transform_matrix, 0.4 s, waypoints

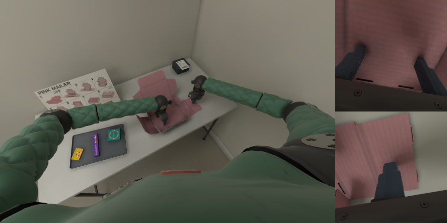R 677 -354 34, -2 6 -100, 29 -95 -6, 0. L 598 -86 15, 0 1 -100, -96 -29 0, 80. Base. Camera 128 -19 881, 51 -12 -85, -23 -97 0
right matrix: 0.956 0.291 -0.019 0.677 0.292 -0.954 0.061 -0.354 0.000 -0.064 -0.998 0.034; gripper: 0.000
left matrix: 0.288 -0.958 -0.001 0.598 -0.958 -0.288 0.006 -0.086 -0.006 0.000 -1.000 0.015; gripper: 0.080
base: 0.000 0.000 0.000

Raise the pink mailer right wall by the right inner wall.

right matrix: 0.957 0.291 -0.019 0.683 0.292 -0.954 0.064 -0.374 0.000 -0.067 -0.998 0.023
left matrix: 0.289 -0.957 -0.001 0.597 -0.957 -0.289 0.004 -0.086 -0.004 0.000 -1.000 0.004
